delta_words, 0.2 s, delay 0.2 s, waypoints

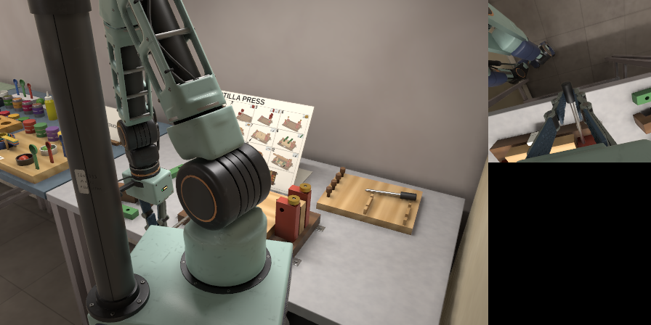R -208 589 770, 4 100 7, -86 0 52, 20. Base. Camera 1500, 0 45 89, 100 0 0

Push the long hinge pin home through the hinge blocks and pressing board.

R right 8 away 14 tipaway 0 close 20 B501500500
